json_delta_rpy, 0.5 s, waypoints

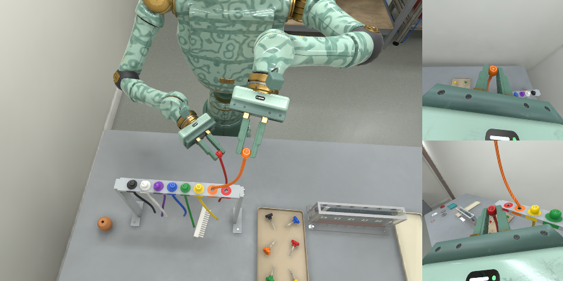R 526 -14 370, 69 71 -14, 71 -70 0, 18. L 636 49 600, 83 -19 -52, -23 -97 -1, 18. Base. Camera 919 -1 1109, -51 -4 -86, -8 100 0

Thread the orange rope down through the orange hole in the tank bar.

{"right": {"position": {"x": -0.2, "y": -0.2, "z": 0.2}, "rotation": {"roll": -0.5, "pitch": 0.6, "yaw": -0.6}, "grip": 0.00}, "left": {"position": {"x": 5.7, "y": 2.2, "z": -6.4}, "rotation": {"roll": -0.3, "pitch": -0.2, "yaw": 0.0}, "grip": 0.00}, "base": {"forward": -0.1, "left": 0.3, "turn_left": 0.0}}
